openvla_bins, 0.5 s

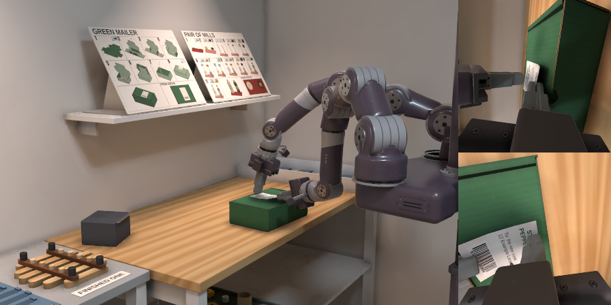R 100 126 1963, -21 92 34, -75 -37 55, 0. L 178 146 1905, -57 17 81, 19 98 -7, 0. Base. Camera 574, 0 -98 -18

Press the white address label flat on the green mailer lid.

128 143 131 128 128 128 0 129 126 128 128 128 128 0 128 128 128
